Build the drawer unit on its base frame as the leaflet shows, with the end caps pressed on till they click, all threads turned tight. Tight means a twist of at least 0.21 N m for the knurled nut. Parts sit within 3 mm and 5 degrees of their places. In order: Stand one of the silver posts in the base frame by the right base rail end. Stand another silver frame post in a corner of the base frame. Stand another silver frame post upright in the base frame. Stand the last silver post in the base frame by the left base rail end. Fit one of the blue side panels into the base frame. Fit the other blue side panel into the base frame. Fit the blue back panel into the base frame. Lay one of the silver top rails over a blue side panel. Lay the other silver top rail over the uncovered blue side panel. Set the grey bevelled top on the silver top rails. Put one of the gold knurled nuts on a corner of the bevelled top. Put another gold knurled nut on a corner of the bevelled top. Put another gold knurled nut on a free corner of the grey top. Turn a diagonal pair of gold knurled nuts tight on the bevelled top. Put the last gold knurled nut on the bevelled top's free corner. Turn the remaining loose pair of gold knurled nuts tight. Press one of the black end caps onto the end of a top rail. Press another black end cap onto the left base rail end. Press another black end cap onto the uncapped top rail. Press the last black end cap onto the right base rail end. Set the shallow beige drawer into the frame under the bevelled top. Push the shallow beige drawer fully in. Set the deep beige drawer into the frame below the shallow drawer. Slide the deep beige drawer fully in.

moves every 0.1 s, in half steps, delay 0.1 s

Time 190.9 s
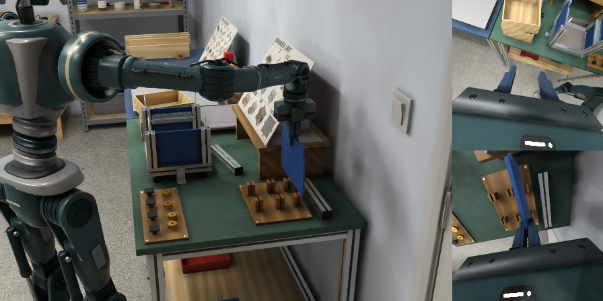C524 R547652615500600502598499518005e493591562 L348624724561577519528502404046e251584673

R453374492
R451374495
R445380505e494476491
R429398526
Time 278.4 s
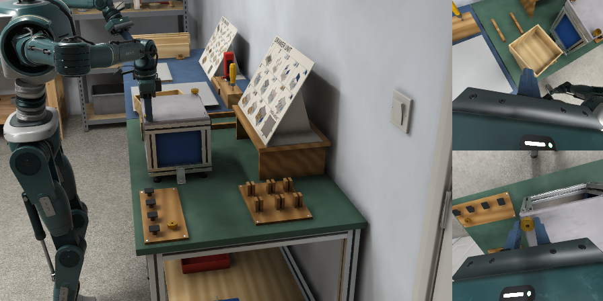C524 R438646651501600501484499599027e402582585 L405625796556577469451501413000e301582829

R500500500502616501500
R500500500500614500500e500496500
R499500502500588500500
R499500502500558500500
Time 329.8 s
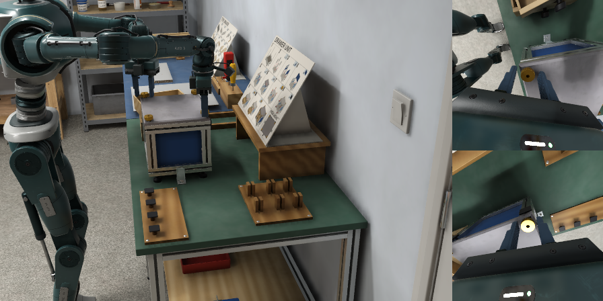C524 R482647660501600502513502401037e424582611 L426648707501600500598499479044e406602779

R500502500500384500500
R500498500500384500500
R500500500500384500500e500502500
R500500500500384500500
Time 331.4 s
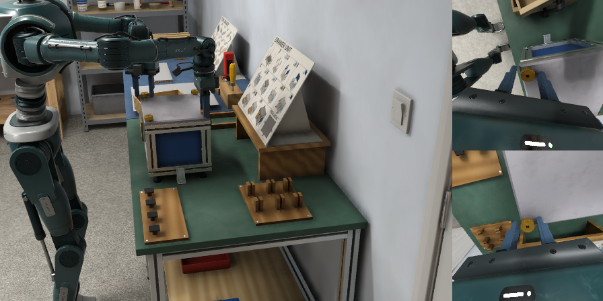C524 R482647660501600501469499595037e424585611 L426648707501600500598499479044e406602779

hold
hold
R501500498500500500500
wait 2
R500500500500514500487 L500500500500514500480
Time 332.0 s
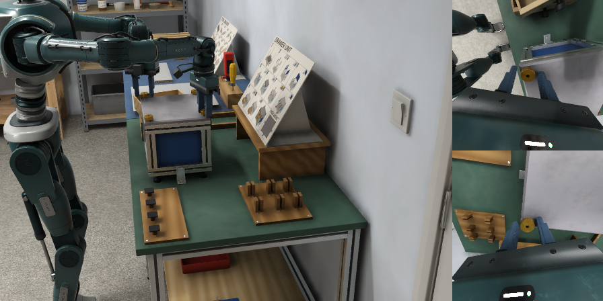C524 R482647660501600501449499586037e424585611 L426648707501600500598499479044e406602779

R500498500500534500500 L500500500499532502500
R500498500500570500500e498494499 L500500500499568502500
R500500500500602500500 L500500500500598500500
R500500500500618500500 L500500500500614500500e503484499
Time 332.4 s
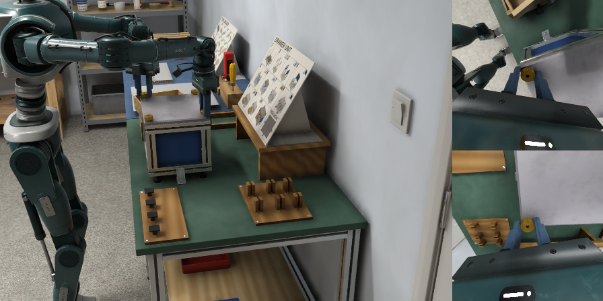C524 R482647660501600501472499596027e424585611 L426648707501600500590499456027e406601779

R500500500500622500500 L500500500500618500500
R499500502500624500500e498494499 L500500500500620500496
R499500502500624500500 L499500502500620500500
R499500502500624500500e498492499 L499500502500620500500
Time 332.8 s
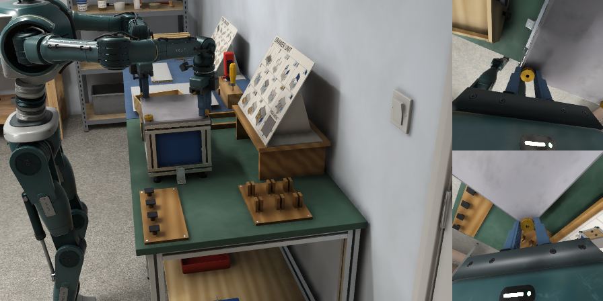C524 R482647659501600502555498584027e424585611 L426649707501600500529500404027e407599779

R499500502500622500500 L499500502500620500500
R499500502500622500500 L499500502500620500500e502482501
R499500502500624500500 L499500502500620500500
R500500500500624500500e502490504 L499500502502618501500
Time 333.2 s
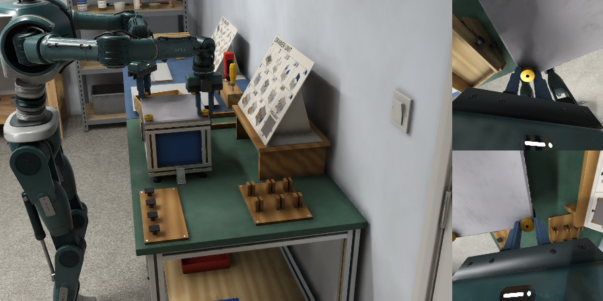C524 R482647659501600502599499511027e424584611 L426649707501600500446500416027e407596780

R500500500500624500500 L499500502502620501500
R500500500500622500500 L501500503500620500500
R500500500500622500500 L502500501500620500500
R500500500500622500500e501492503 L502500501500618500500e500488500
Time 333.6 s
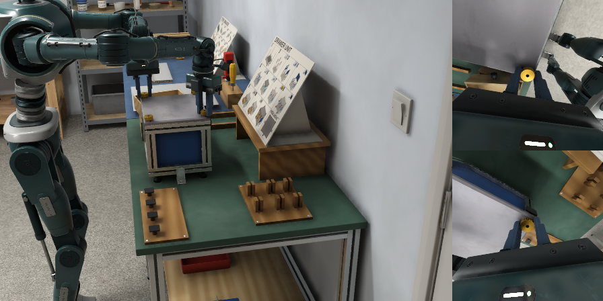C524 R482647660501600502572501431027e424583611 L426649707500600500401500485027e407595780

R500500500500624500500 L500500500500618500500
R500500500500624500500 L500500500500618500500
R500500500499622502500e501496503 L500500500500620500500
R500500500500624500500 L500500500500620500500
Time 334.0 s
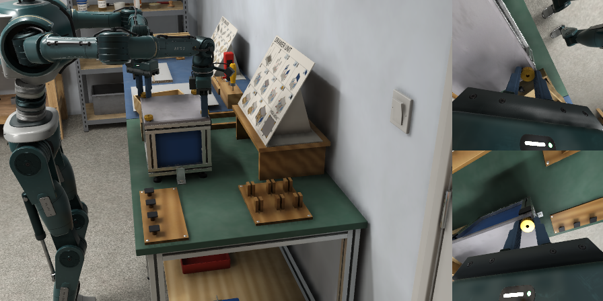C524 R482647660501600502493502400027e424582611 L426649707500600500423500564027e407594780

R500500500500624500500e501490503 L500500500500620500500e501490498
R500500500500624500500 L500500500500620500500
R500500500500622500500 L500500500500620500500
R500500500500622500500e501494503 L500500500500618500500
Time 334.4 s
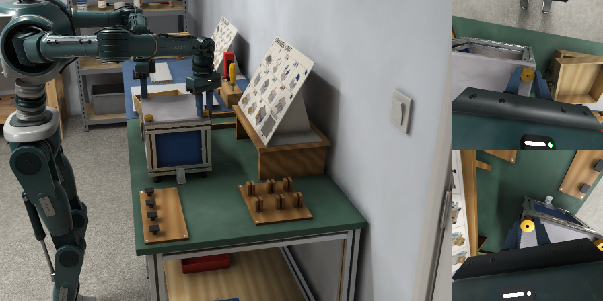C524 R482647660501600502418502442027e424580612 L426649707501600500499500600027e407592779

R500500500500624500500 L499500502500620500500e500494500
R500500500500624500500 L499500502500618500500
R500500500500614500500 L499500502502612501500
R500500500500574500500 L499500502502572501500
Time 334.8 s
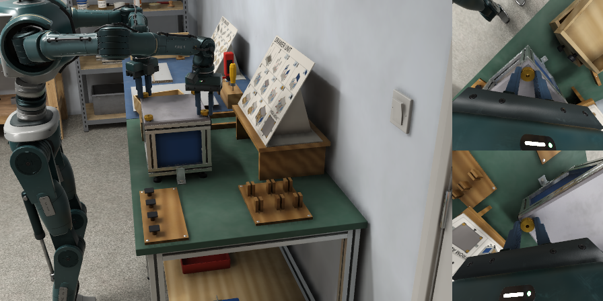C524 R482647660501600502403501526027e424579612 L426649707501600500574499567027e407591780

L499500502500530500500
hold
R498500499500500500500
hold
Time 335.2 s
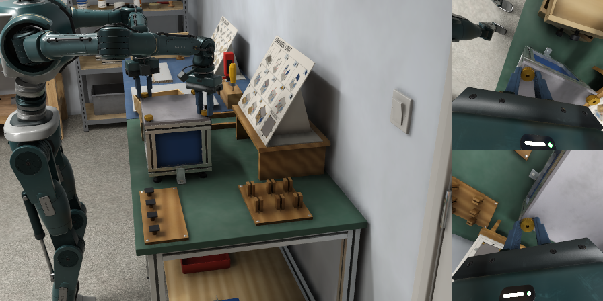C524 R482647660501600502417500555027e424579612 L426649707501600500592499540027e407592780

R498500499500492500510 L499500502502492501510
R498500499499454502500 L499500502502452501500e501494498
R500498500500412500500e498500499 L500500500500410500500
R500498500500388500500 L501498498500388500500
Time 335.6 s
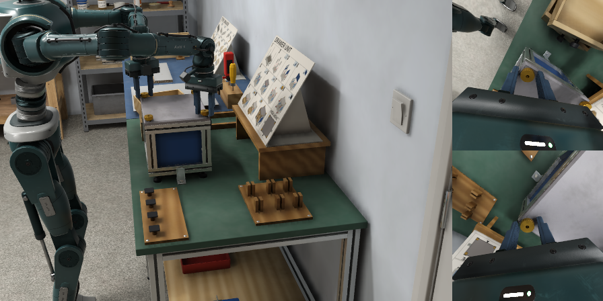C524 R481647660501600501407500536037e424579612 L426649707501600501581499559037e407591779

R502498501500384500500 L500498500500384500500
R500502500500384500500e502504501 L500500500500384500500
R500500500500384500500 L502500501500384500500
R500500500500382500500 L500500500501382498500
